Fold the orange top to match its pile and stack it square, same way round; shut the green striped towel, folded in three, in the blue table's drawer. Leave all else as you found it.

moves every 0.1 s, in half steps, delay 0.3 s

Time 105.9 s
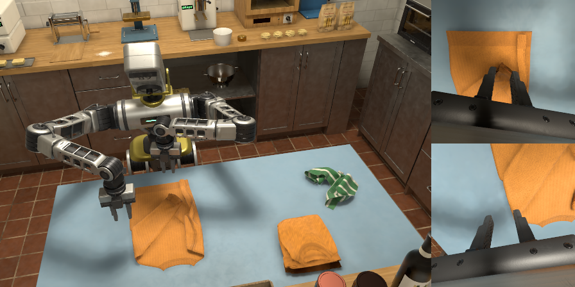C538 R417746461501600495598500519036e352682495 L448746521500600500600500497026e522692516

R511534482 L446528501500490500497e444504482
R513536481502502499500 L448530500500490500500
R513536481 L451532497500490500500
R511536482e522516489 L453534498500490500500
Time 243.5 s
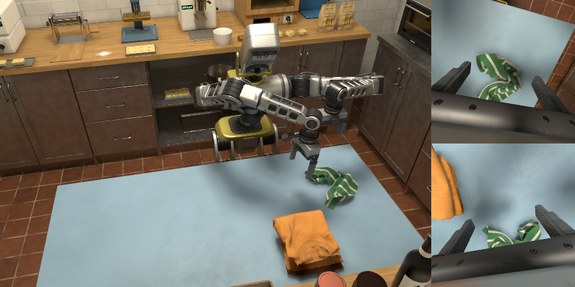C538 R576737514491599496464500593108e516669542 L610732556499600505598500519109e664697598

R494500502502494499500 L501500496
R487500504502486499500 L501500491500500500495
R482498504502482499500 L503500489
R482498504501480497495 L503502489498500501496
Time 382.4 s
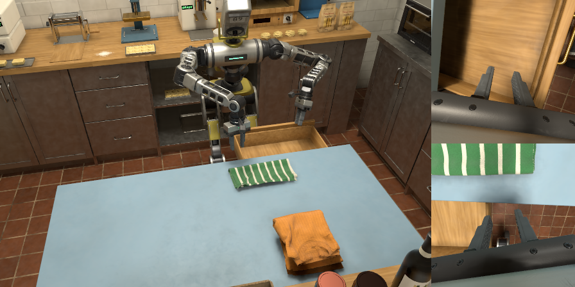C538 R519762576501599488412496454040e461695624 L599775638479589459482538591032e643733726

R496500487499474503500 L457484424506496487500
R496500487499474504500 L460486427506496487500
R496500487497474505500 L465486429506496487500
R497500484497472503500 L468484435506496492500
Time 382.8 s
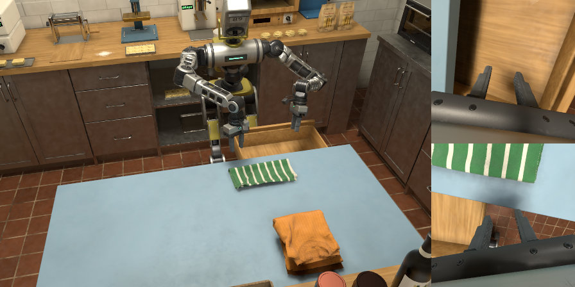C538 R519762573502599487422493438040e461696623 L591773622488592464482534593040e634748702

R497500484499472503500 L470482438504496494503
R497500484499474503500 L470484440503496497500e467470435
R497500484499474503500 L471482442503496497500e468464439
R495500485497474503500 L471482444505496496500
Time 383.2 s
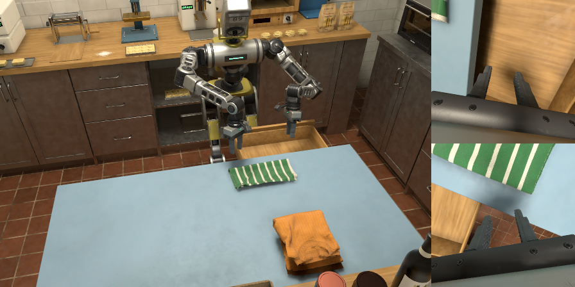C538 R518762570502599486437490423040e462697623 L584770607496595469482530594040e623749680

R495500485497474503500 L472484446505496496500
R496498482499474503500 L475484449504496494500e468458452
R498498482499474503500 L480486452504496494500e469456457
R499500484499474503500 L487490452503496497500
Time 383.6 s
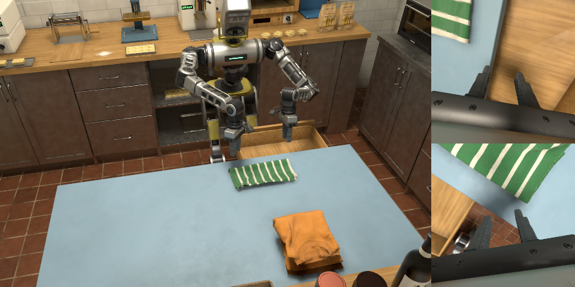C538 R517762567502599485454488412040e463698623 L577766594500596473480526594043e614742666

R499502484497474503500 L490496455503498497500
R499502484497472505500 L493498458506500498500
R498502482499470504500 L493500460504500501500
R500506479499470504500 L494502462504500501500
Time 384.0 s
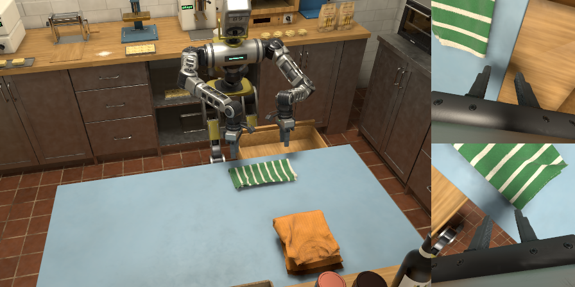C538 R516762563503599485473486405040e465699623 L573763583504597477478524595043e606733656

R499508477499470504500 L497504463504500501500
R498510475499470504500 L497504465504500501500
R500510475497470505500 L500506466504500501500
R502512474497470505500 L500508468505500503500
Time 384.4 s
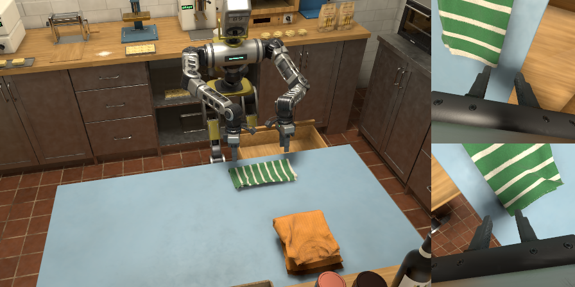C538 R516762558503599484495485401040e468701623 L572764574504598481478519596043e597727650

R501510477499474504500 L502510474504500501500
R500506487499484503500
L501502497500500500500
L500500500
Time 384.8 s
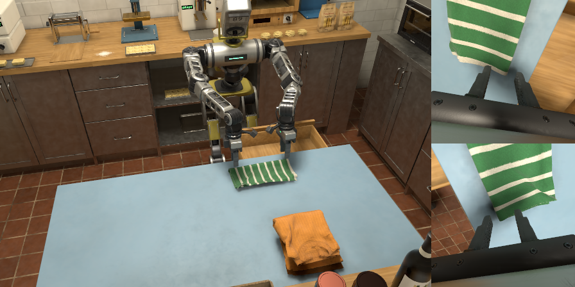C538 R516765553504599484518484403040e477705624 L572765567503599485478515596043e587720646

hold
hold
hold
hold
hold
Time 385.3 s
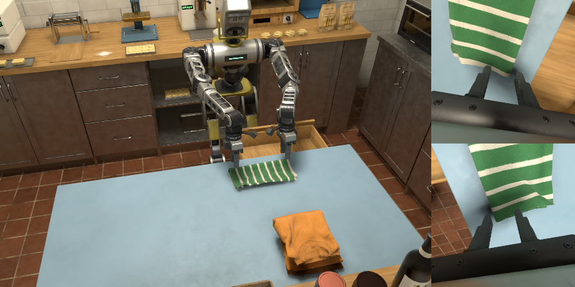C538 R516765552504599484523484404040e480707624 L572766566503599486478515596043e583717645

L501500502
hold
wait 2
R502506499 L500506500
R503512501 L500512500
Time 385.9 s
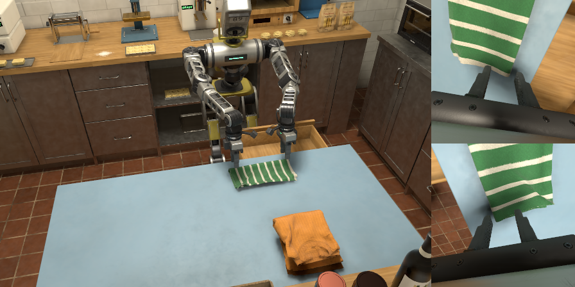C538 R516765552504599484522484404040e480707624 L572766566503599486478515596043e584718645

R503516503503500501500 L499516498
R501518502 L499518498
R504520501 L499520498
R503522501 L499520498
R503522501 L499520498
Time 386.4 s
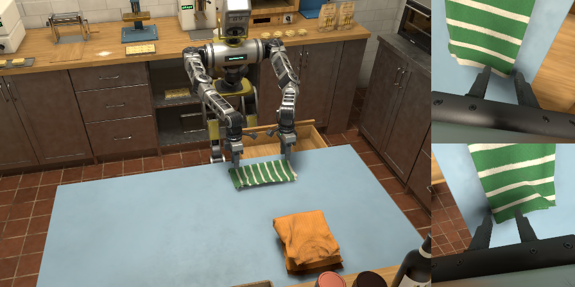C538 R516767552503599485522484404040e482708625 L572768566503599486478515596043e583719645

R501520502 L500520500
R503516501 L500516500
R502512499 L501512497
R503508501502502499500 L499506498
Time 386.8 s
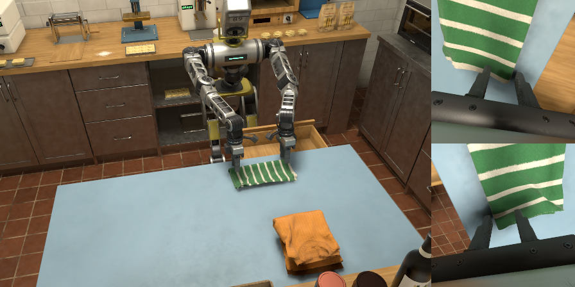C538 R517772552503599485522485404040e484711625 L572772566503599486478515596043e582720645

hold
R500500500500500500500
hold
L500502500
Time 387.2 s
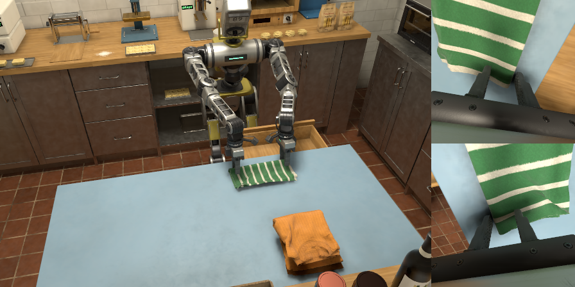C538 R518775553503599486522485404040e487713626 L572775565503599486478515596043e581720645

R500502500 L500504500
R500506500 L500506500
R500508500 L500506500
R500508500 L499506498
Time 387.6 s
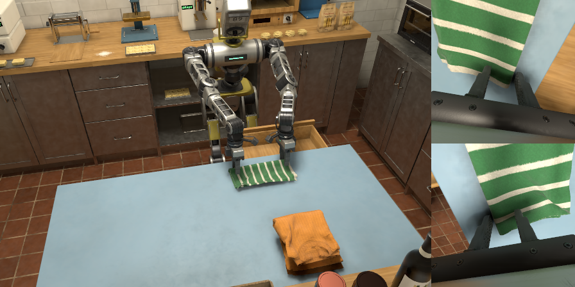C538 R518775553503599486522485404040e487713626 L572775565503599486478515596043e581720645

R500506500 L499508498
hold
hold
L501508497497500499500
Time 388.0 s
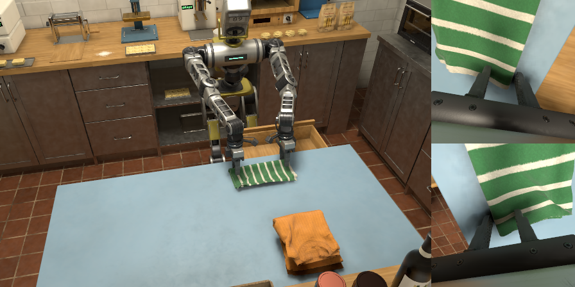C538 R518776553503599485522485404040e488714627 L572776565503599486478515596043e580720645

R500508500498500501500 L501506497496500499500
R500508500496500499495 L501506497496500499493
L501506497496500499500
R501510496497500499492 L501506496496500499495
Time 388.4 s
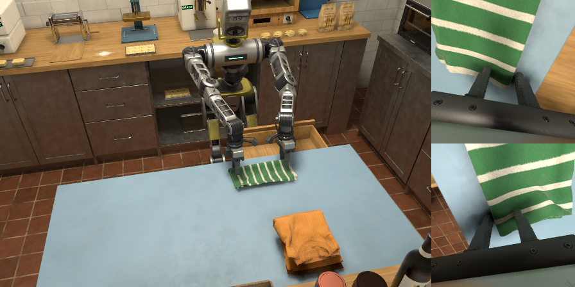C538 R518776553503599485522485404040e488714627 L572776565503599485478515596043e580720645

hold
R501508496498500501494 L501508496497500499494
hold
R501508496497500499494 L503508495498500501494
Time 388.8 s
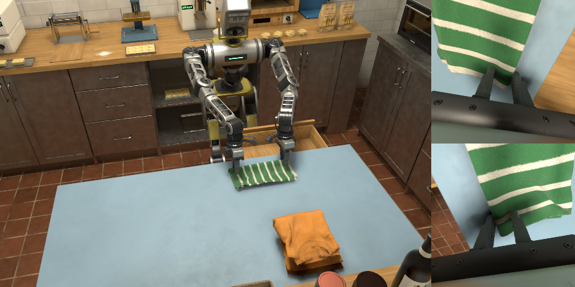C538 R518776553504599483522483404029e482713625 L572776565504598483478518596031e583723646

hold
R499508496497500499494 L503508495497498499493
hold
R499508496498500501496 L503506495497500499495
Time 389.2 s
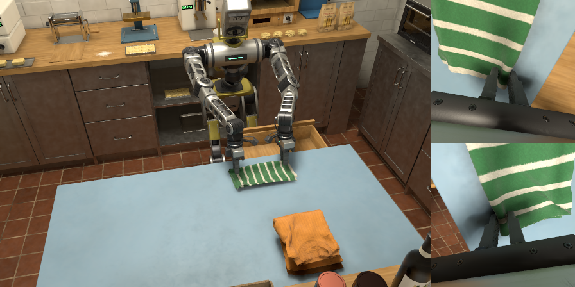C538 R518776553504598482522482404018e481712625 L572776565504598482478519596019e584723646

R500510494498500501500 L503508495
R500508494498500501495 L501508497498500501495
R500508494497500499495 L501510497498500501495
L503510497
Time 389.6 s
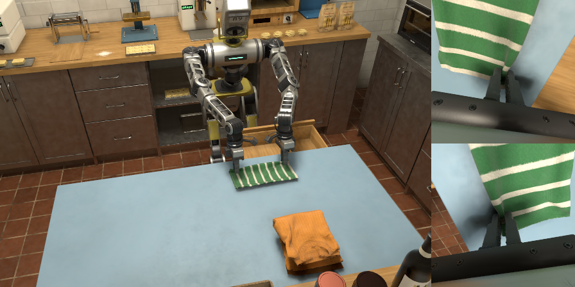C538 R518776552504598481522480404009e480712624 L572776565505598480478521595010e584724646

R499508496498500501500
hold
hold
hold
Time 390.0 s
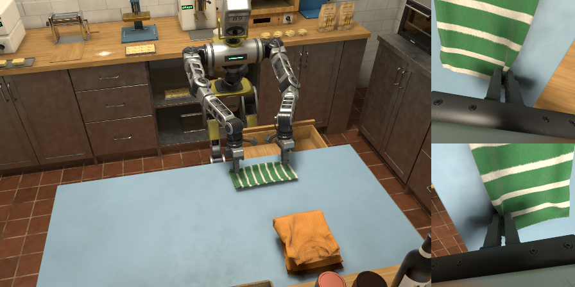C538 R518776552505598480522480405008e479712624 L572776564505597478478522595009e585724646

hold
R499498496 L501500502
R499488498497502499500 L501490504500500500500
R499478503496502499500 L502482506
R499472504496502499500 L500476506
R499472504 L499472504498500501500
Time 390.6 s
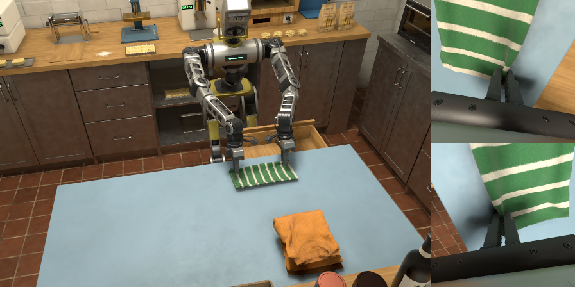C538 R518776552504598480522479405007e479712624 L572776564505598478478522595008e585724646

R499470504497502499500 L499468503
R499466504496500499500 L499466504497502499500
R499464504 L499464504496502499500
R502464506497500499500 L501462504496500499500
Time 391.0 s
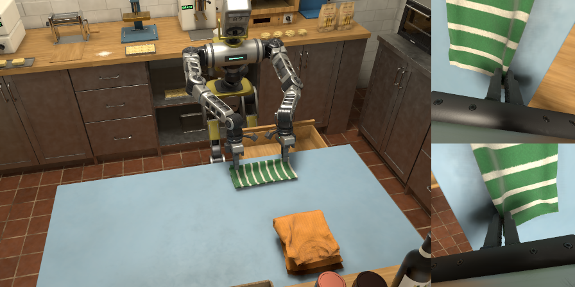C538 R518772553505597477521477405007e473707623 L572772565505597478478523595008e589724647

R502460506497502499500 L503460503
R502458506496502499500 L501460504497500499500
R502460506 L504462505496500499500
R502462508497500499500 L504462507
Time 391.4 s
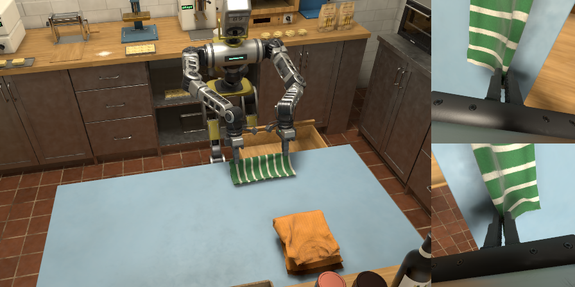C538 R518763554505596474521474406007e469702623 L572763566505597475479526594008e592723647

R505464509 L505464509497500499500
R507466515 L507464515
R513466521 L514466518500500500500
R519464527 L521466525503502501500
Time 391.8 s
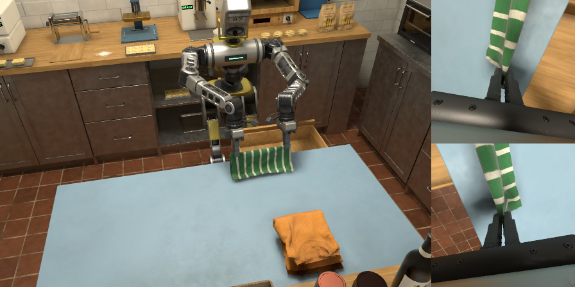C538 R518754555506596472520471406007e466697623 L573754567505596473479528594008e595720648

R523468532503502501500 L524468530
R526472534 L526472534e529506512
R530478534 L527478533502500499500
R530488534 L529488533
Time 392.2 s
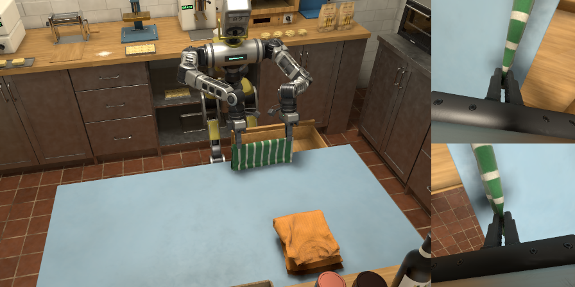C538 R520747559506596472520471406007e465692624 L575748571506596472480529594008e600718649

R530496534502500499500 L531496532503500501500e540502521
R532498534 L534500533e548494526
R534500535503500501500 L534500533502500499500e547490527
R534502535 L534502535e545492530
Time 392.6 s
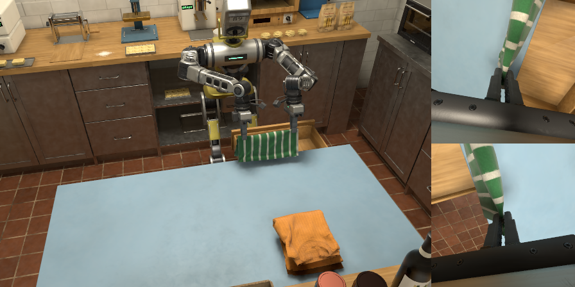C538 R527742567505596472519472406007e466688625 L582742579506596473480528594008e607719653

R536504535502500499500 L536502535503502501500e546488531
R536502535 L536502535e544486532
R534502533502502499500 L535502531503500501500e538492532
R531502530 L532504528
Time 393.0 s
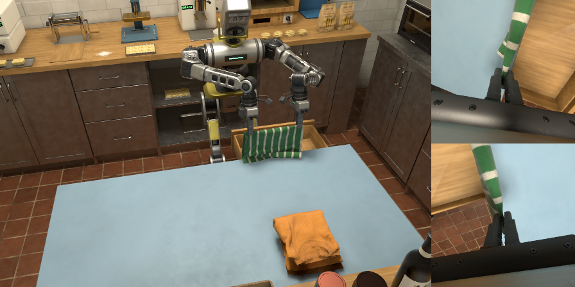C538 R534741575505596474519473406007e469687625 L589742586506596474481527594008e618718659

R527504525 L529504524502500499500
R523504520503500501500 L524504522
R520506517 L520504517502500499500
R517512513 L516512512
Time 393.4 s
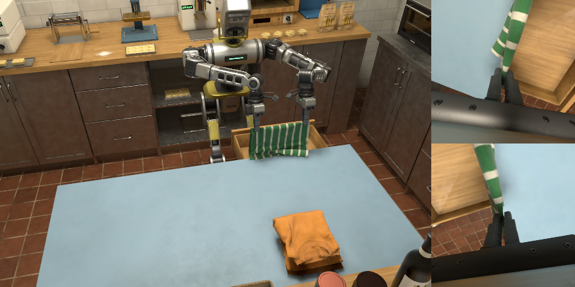C538 R542742582505597475518474405007e473686626 L597742593505597475481525595008e626716666

R514520512 L514520510
R513526508 L511526509
R511530507 L511528509
R508530506 L509532508
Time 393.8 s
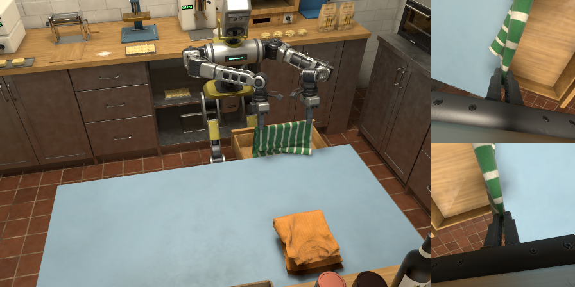C538 R547743586504597476518475405007e477687626 L602744597505597476481524595008e630717670

R508530506 L508532506
R506530506 L508530504
R504526505 L505524503
R503514501 L501514502
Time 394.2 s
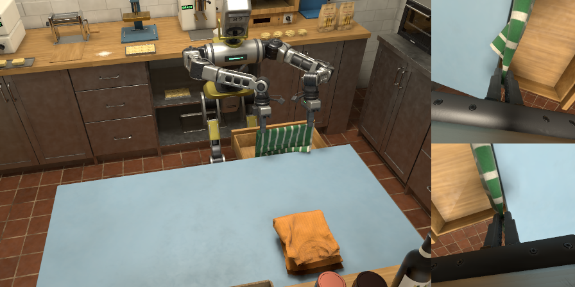C538 R549750588504597476518475405007e479690626 L604750599505597476481524595008e632720673

hold
R500500500 L500500500
hold
hold
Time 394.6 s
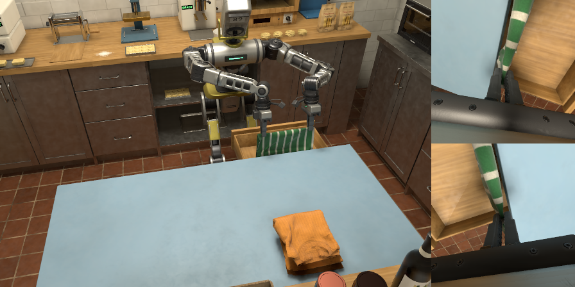C538 R550755589504597476518475405007e480692626 L605755600505597476481524595008e633722675

hold
hold
hold
hold
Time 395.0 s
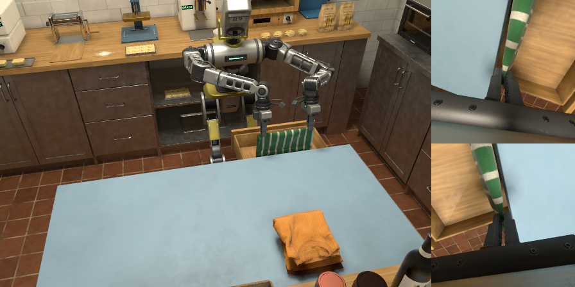C538 R550755589505597476518475405007e480692626 L605755600505597476481524595008e633722675

hold
hold
hold
hold
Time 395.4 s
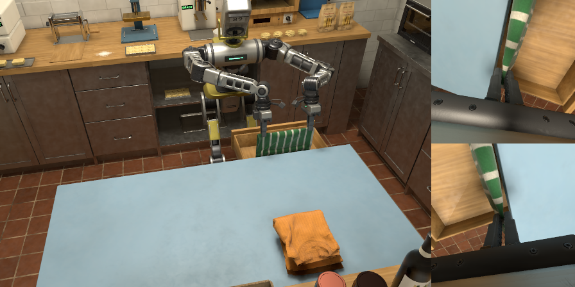C538 R550755589505597476518475405007e480692626 L605755600505597476481524595008e633722675

hold
hold
hold
hold
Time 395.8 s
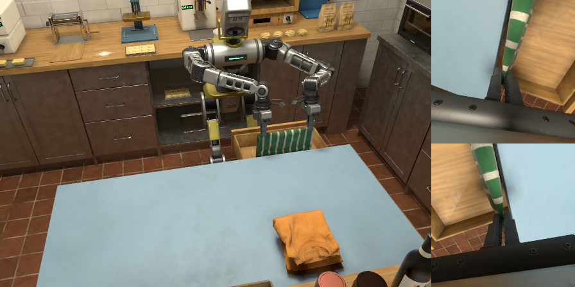C538 R550755589505597476518475405007e480692626 L605755600505597476481524595008e633722675

hold
R500502500 L500502500
R502508499 L501508497
R501516497 L503514497
R503520497 L503518495
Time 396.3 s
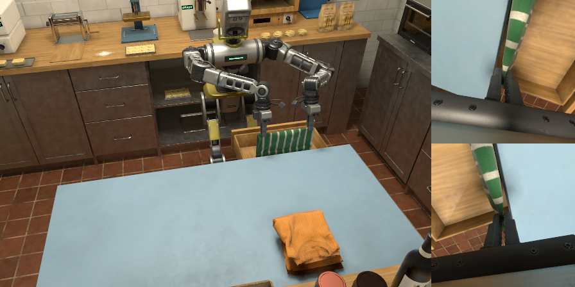C538 R550755589505597476518475405007e480692626 L605755600505597476481524595008e633722675

R503520497 L503522495
R503522497 L503524497
R503526497 L503524497498500501500
R503528497 L503526495
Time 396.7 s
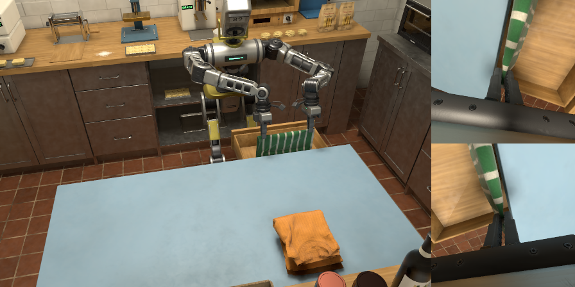C538 R550757588504597476518475405007e481694626 L605757600505597476481524595008e633723675

R503528497 L503528495
R503530497 L505530496
R505530496 L505532496
R506532498 L505534496
